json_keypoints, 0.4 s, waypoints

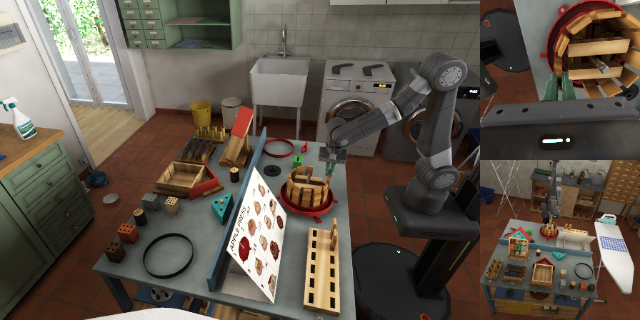R 471 -31 194, 0 0 -100, 99 -14 0, 7. Base. Camera 720 960 979, 12 -80 -59, -99 -12 -4
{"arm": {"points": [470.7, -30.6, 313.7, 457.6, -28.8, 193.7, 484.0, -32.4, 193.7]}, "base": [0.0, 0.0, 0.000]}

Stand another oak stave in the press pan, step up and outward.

{"arm": {"points": [470.5, -30.1, 300.0, 461.0, -28.9, 180.0, 480.8, -31.6, 180.1]}, "base": [0.0, -0.1, 0.000]}
